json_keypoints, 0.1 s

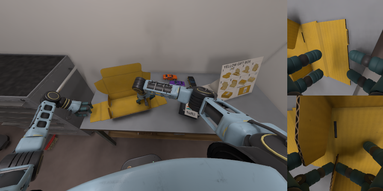R 523 -119 30, 20 -23 -95, -1 97 -24, 65, tips 19 -27 111, 19 54 127, -19 7 117, -19 -8 118. L 497 275 29, -6 -59 -81, 9 80 -59, 38, tips 19 27 112, 19 -27 112, -19 -27 112, -19 27 112. Base. Head -12 53. Camera 122 -14 623, 59 -13 -80, -21 -98 0
{"right": {"points": [498.8, -91.2, 144.2, 523.2, -160.7, 40.3, 522.0, -78.2, 19.7], "thumb": [18.6, -27.0, 111.3], "index": [18.6, 54.2, 126.6], "middle": [-18.6, 6.7, 116.8], "ring": [-18.6, -7.8, 117.7]}, "left": {"points": [503.9, 345.8, 125.8, 499.1, 298.6, 11.7, 493.9, 251.9, 46.1], "thumb": [18.6, 27.3, 111.6], "index": [18.6, -27.2, 111.8], "middle": [-18.6, -27.2, 111.7], "ring": [-18.6, 27.3, 111.6]}, "base": [0.0, 0.0, 0.000], "head": [-0.214, 0.927]}

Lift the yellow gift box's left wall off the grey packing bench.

{"right": {"points": [497.4, -89.2, 130.6, 523.0, -162.8, 30.6, 522.8, -84.1, 6.4], "thumb": [18.6, -27.9, 111.2], "index": [18.6, 51.0, 129.5], "middle": [-18.6, -0.8, 111.9], "ring": [-18.6, 0.5, 112.1]}, "left": {"points": [505.5, 340.0, 109.1, 500.7, 293.3, -5.1, 495.6, 246.4, 29.0], "thumb": [18.6, 26.9, 111.4], "index": [18.6, -27.1, 112.0], "middle": [-18.6, -27.4, 111.4], "ring": [-18.6, 26.7, 111.2]}, "base": [-0.1, -0.1, 0.000]}
